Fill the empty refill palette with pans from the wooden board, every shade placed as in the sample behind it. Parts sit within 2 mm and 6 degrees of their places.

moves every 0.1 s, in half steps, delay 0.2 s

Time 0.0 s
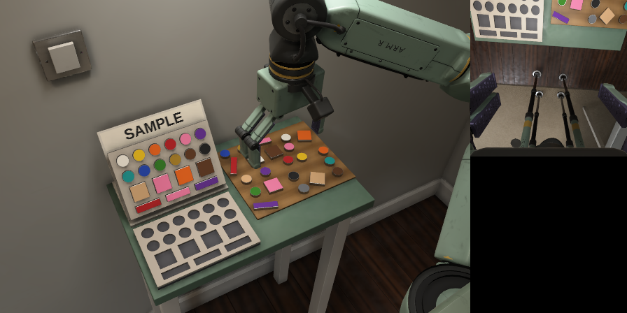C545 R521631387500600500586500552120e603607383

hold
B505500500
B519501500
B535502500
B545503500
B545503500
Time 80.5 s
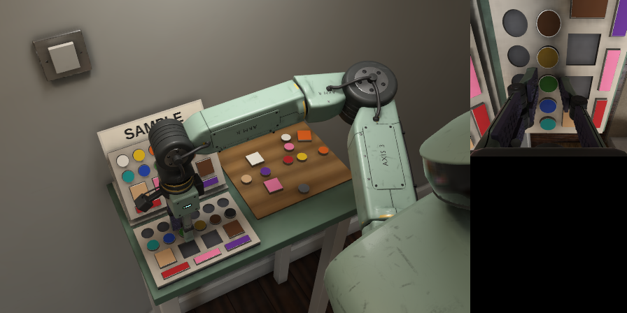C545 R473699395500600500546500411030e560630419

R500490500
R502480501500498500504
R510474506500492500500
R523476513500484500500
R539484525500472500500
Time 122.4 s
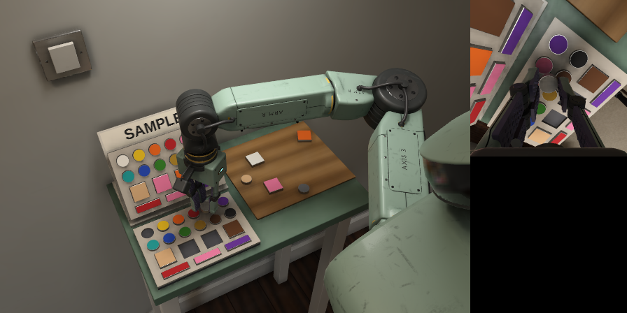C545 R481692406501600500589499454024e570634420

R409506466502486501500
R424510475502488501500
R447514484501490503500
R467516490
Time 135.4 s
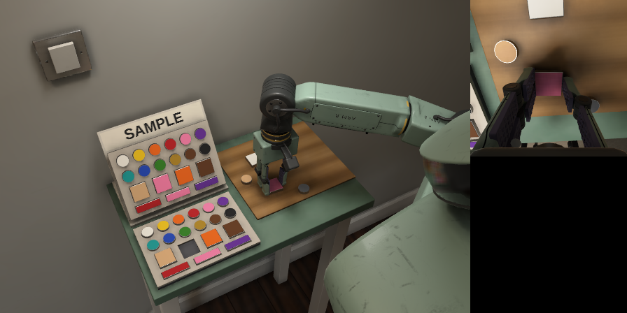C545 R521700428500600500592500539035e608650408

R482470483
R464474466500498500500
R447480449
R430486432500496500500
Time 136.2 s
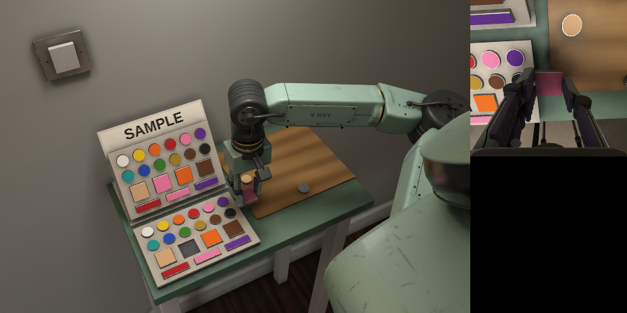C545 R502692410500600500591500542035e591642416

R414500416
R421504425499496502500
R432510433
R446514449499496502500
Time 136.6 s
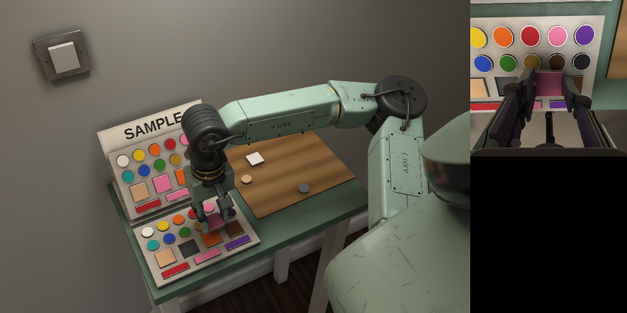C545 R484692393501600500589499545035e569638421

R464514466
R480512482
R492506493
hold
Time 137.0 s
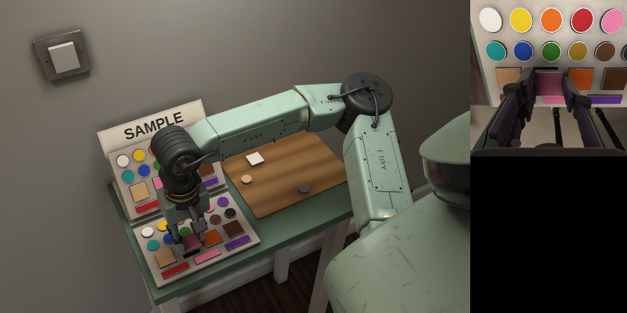C545 R476695385500600500589500547035e559638421

hold
R500506500
R500514500
R500516500
R500512500
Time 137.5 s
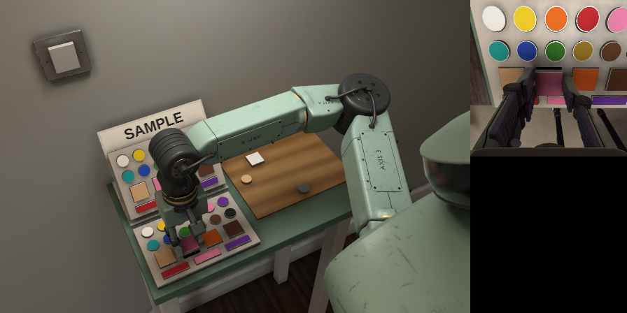C545 R475696385500600500589500546035e558639421

R500508500
R500506500500500500510
R500504500500500500504
R500500500
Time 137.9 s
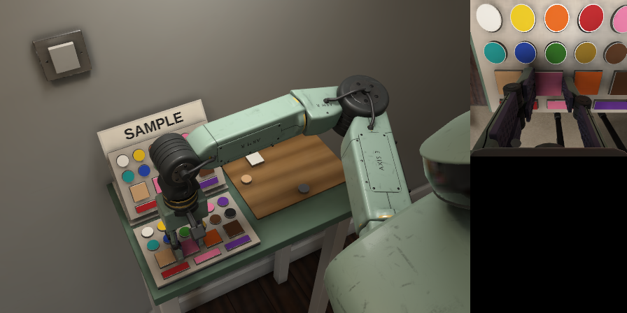C545 R476699385500600500589500546035e558640422

R500490500
R500480500
R500466500
R502460501500500500521
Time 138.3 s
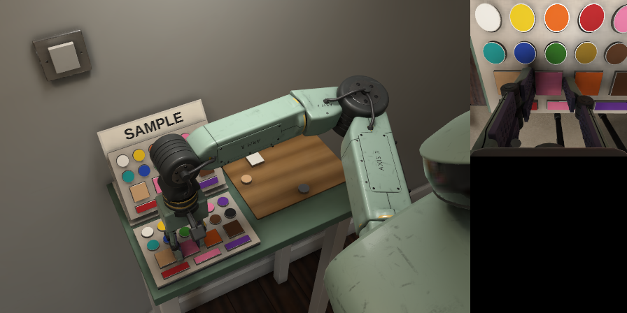C545 R476698385500600500589500546039e558639422

R514466503
R530478508
R554480515
R570474522
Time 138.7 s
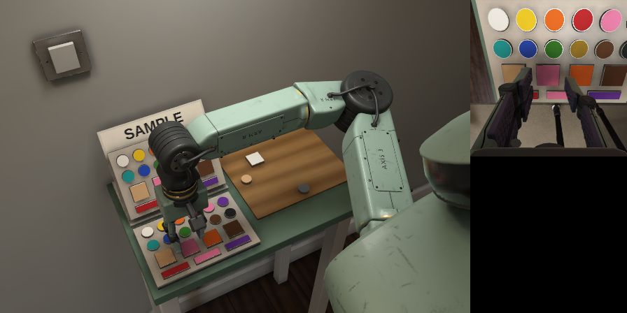C545 R476691385500600500589500547046e559637421

R587466525
R595462527
R600462530e616490467
R600462530e616478454
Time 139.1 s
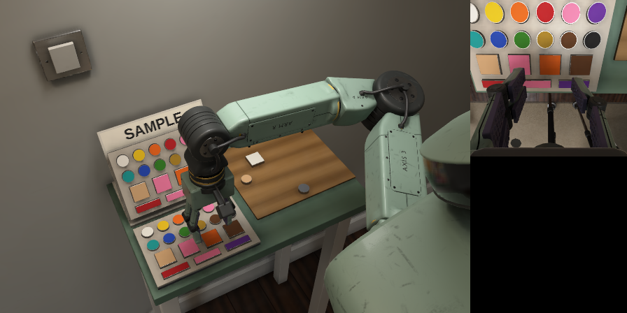C545 R490686389499600500589501547060e575636419

R600460530e611480446
R600462527e609476435
R587468525e589480438
R575472522e571494449
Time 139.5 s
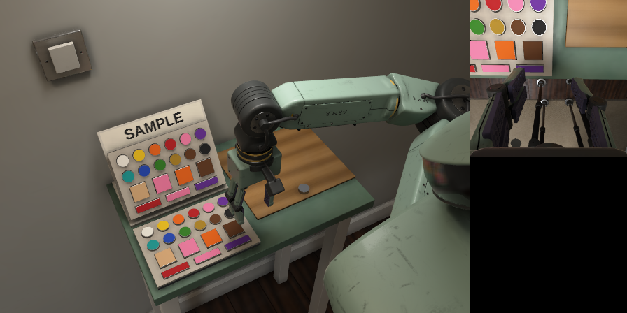C545 R514676395499600500589501547060e604633407

R553480516e547498462
R533488510e528490472
R516494504e513488485
hold
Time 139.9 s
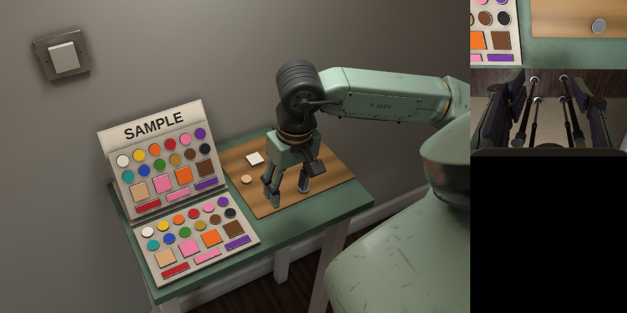C545 R527672399499600500589501547060e615632399

hold
hold
hold
hold
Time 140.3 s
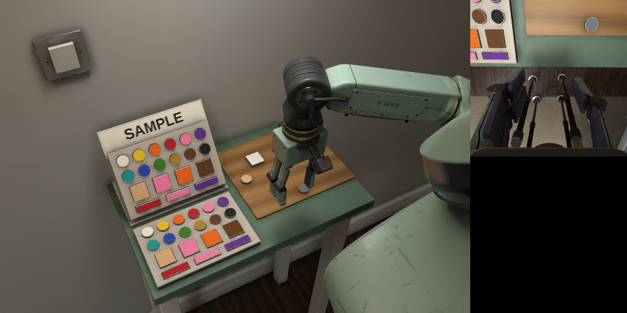C545 R529671400500600500589500547060e617631397

hold
hold
hold
hold
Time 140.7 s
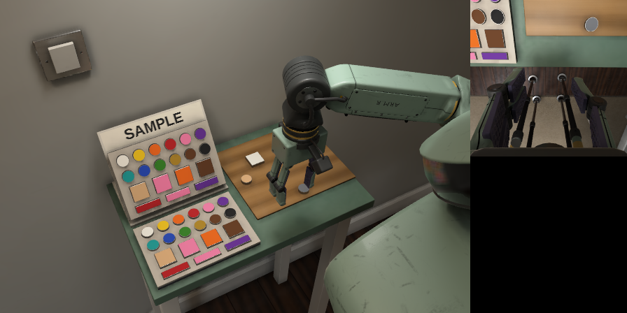C545 R529671400500600500589500546060e617631397

hold
hold
hold
hold
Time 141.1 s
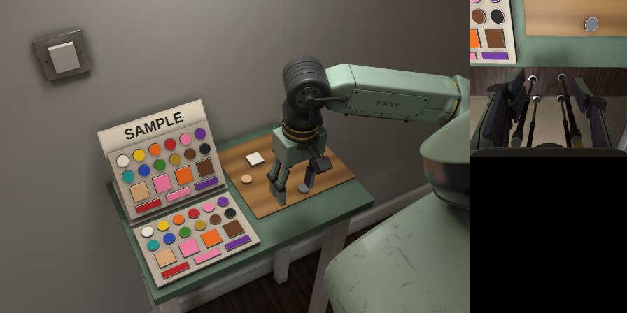C545 R529671400500600500589500546060e617631397

done
